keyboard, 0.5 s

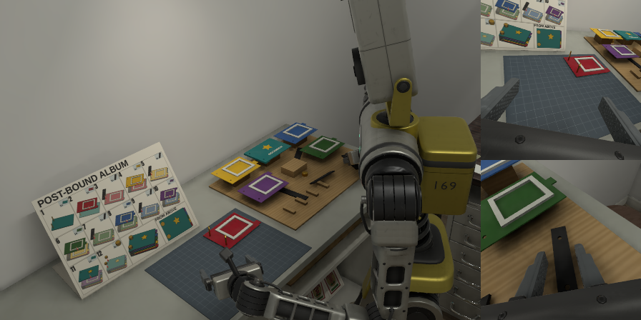R 338 953 1546, -25 60 76, 95 0 32, 38. L -105 847 900, -33 37 87, 94 0 35, 110. Base. Camera 973, -4 51 86, 100 8 0

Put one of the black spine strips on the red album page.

R> f1 x32
